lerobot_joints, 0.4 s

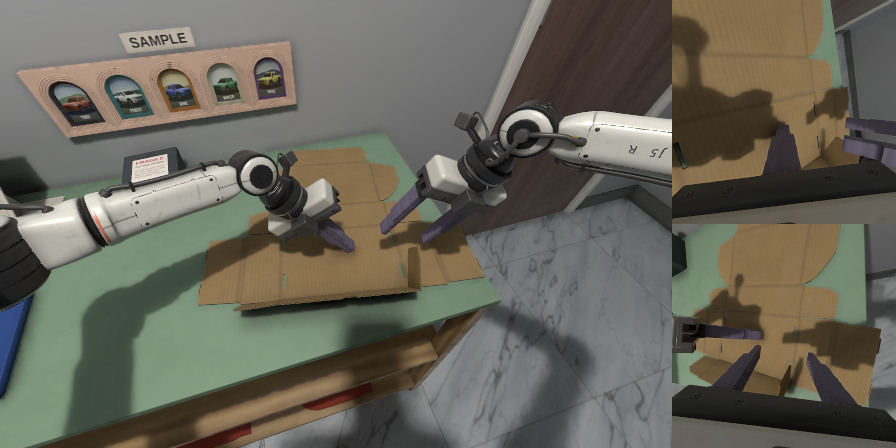R joints 88 50 -101 98 -80 56 -139, 499 -151 837, 11 41 -91, 6 -91 -41, 85. L joints 67 23 -84 78 91 -53 50, 514 -41 776, 4 -59 -81, 5 -81 59, 0. Torso joints 319. Base. Head -2 50. Camera 144 -2 1284, 64 -2 -77, -4 -100 0
{"right_j1.pos": 88.4, "right_j2.pos": 49.8, "right_j3.pos": -101.1, "right_j4.pos": 98.3, "right_j5.pos": -79.6, "right_j6.pos": 55.9, "right_j7.pos": -138.7, "right_grip.pos": 66, "left_j1.pos": 66.5, "left_j2.pos": 22.9, "left_j3.pos": -83.7, "left_j4.pos": 78.2, "left_j5.pos": 91.4, "left_j6.pos": -52.8, "left_j7.pos": 50.4, "left_grip.pos": 0, "t1.pos": 319.2, "forward.pos": 0.0, "left.pos": 0.0, "turn_left.pos": 0.0, "pan.pos": -2.1, "tilt.pos": 50.1}

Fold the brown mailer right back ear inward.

{"right_j1.pos": 88.0, "right_j2.pos": 30.7, "right_j3.pos": -102.9, "right_j4.pos": 69.0, "right_j5.pos": -79.2, "right_j6.pos": 68.8, "right_j7.pos": -147.8, "right_grip.pos": 66, "left_j1.pos": 65.7, "left_j2.pos": 21.8, "left_j3.pos": -84.5, "left_j4.pos": 76.5, "left_j5.pos": 91.0, "left_j6.pos": -52.8, "left_j7.pos": 49.9, "left_grip.pos": 0, "t1.pos": 318.4, "forward.pos": -0.1, "left.pos": 0.0, "turn_left.pos": 0.0, "pan.pos": -2.1, "tilt.pos": 50.1}
